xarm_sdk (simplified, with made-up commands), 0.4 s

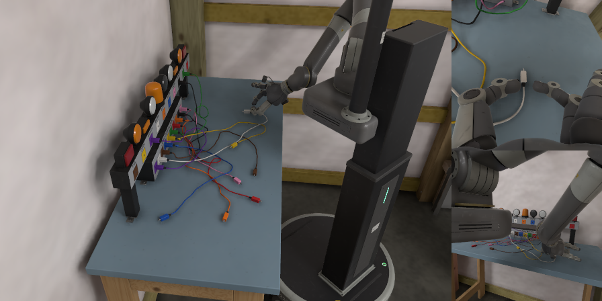R 502 72 883, 64 44 -63, 65 -74 15, 21, tips 0 -23 158, 30 124 157, 0 21 160, -30 124 157. Base. Camera -620 1118 1778, 63 -50 -60, -62 -78 0
arm.set_servo_cartesian([501.7, 71.7, 883.0, 166.7, -49.4, 51.5])
arm.set_gripper_position(116)
arm.move_thumb(0.0, -23.0, 157.6)
arm.move_index(30.3, 124.4, 157.4)
arm.move_middle(0.0, 21.1, 159.8)
arm.move_ring(-30.3, 124.3, 156.6)
base.move(0.0, 0.0, 0.0)

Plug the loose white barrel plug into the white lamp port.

arm.set_servo_cartesian([508.5, 78.4, 861.2, 165.9, -49.4, 52.6])
arm.set_gripper_position(117)
arm.move_thumb(0.0, -22.9, 157.7)
arm.move_index(30.3, 124.7, 157.1)
arm.move_middle(0.0, 21.7, 160.5)
arm.move_ring(-30.3, 124.4, 156.5)
base.move(0.3, 0.0, 0.0)
